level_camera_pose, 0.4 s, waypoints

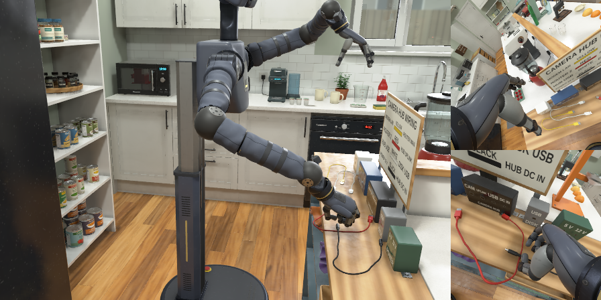R 360 569 1079, 8 94 33, 98 0 -21, 8, tips 17 31 106, 18 64 108, 6 44 74, -10 40 66, -22 39 59. L 495 129 1528, 0 100 0, -99 0 17, 96, tips 15 12 123, 21 -106 124, 4 -106 125, -13 -107 122, -28 -104 102. Base. Camera 607, 0 30 95, 100 -1 0
R590642520508594533598500479008t500500500i500500500m500500500r500500500l500500500 L624532632500600500401500517096t500500500i500500500m500500500r500500500l500500500 B500500500

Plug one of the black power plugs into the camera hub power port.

R590644519507594533598500479007i499500500
